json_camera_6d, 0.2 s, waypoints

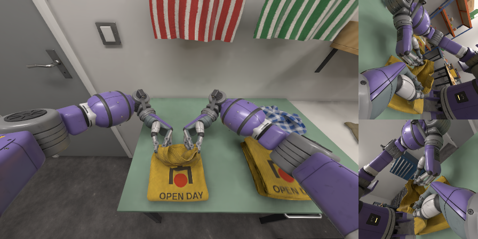R 52 98 390, -1 80 -61, -93 22 30, 0, tips 16 39 126, 23 51 126, 8 51 126, -13 47 121. L -62 97 391, 0 79 -61, -93 -23 -30, 0, tips 15 -37 126, 22 -51 126, 5 -50 125, -13 -47 122. Base. Head 0 45. Camera 1250, 0 -71 -71
{"right": {"position": [0.052, 0.098, 0.390], "rotation": [-0.374, -0.565, -0.736, -0.927, 0.219, 0.303], "gripper": 0.000, "thumb": [0.016, 0.039, 0.126], "index": [0.023, 0.051, 0.126], "middle": [0.008, 0.051, 0.126], "ring": [-0.013, 0.047, 0.121]}, "left": {"position": [-0.062, 0.097, 0.391], "rotation": [0.375, -0.562, -0.737, -0.927, -0.231, -0.295], "gripper": 0.000, "thumb": [0.015, -0.037, 0.126], "index": [0.022, -0.051, 0.126], "middle": [0.005, -0.050, 0.125], "ring": [-0.013, -0.047, 0.122]}, "base": [0.000, 0.000, 0.000], "head": [-0.001, 0.784]}

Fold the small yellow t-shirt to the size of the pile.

{"right": {"position": [0.052, 0.099, 0.413], "rotation": [-0.377, -0.559, -0.738, -0.926, 0.220, 0.306], "gripper": 0.000, "thumb": [0.020, 0.078, 0.104], "index": [0.018, 0.028, 0.115], "middle": [0.005, 0.040, 0.120], "ring": [-0.013, 0.047, 0.121]}, "left": {"position": [-0.062, 0.099, 0.414], "rotation": [0.375, -0.556, -0.742, -0.927, -0.230, -0.297], "gripper": 0.000, "thumb": [0.020, -0.077, 0.105], "index": [0.018, -0.027, 0.114], "middle": [0.005, -0.040, 0.119], "ring": [-0.013, -0.047, 0.122]}, "base": [0.000, 0.000, 0.000], "head": [-0.002, 0.783]}
